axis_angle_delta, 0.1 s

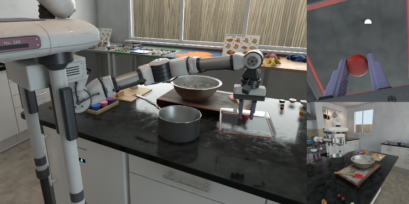R 694 -491 146, 0 -1 -100, -49 87 -1, 31. Base. Camera -220 -878 557, 67 66 -36, 70 -71 0

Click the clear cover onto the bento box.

position: -0.8 4.0 3.8; rotation: 0.00 0.00 1.00 4.0; gripper: 0.0
base: 0.0 0.0 0.0
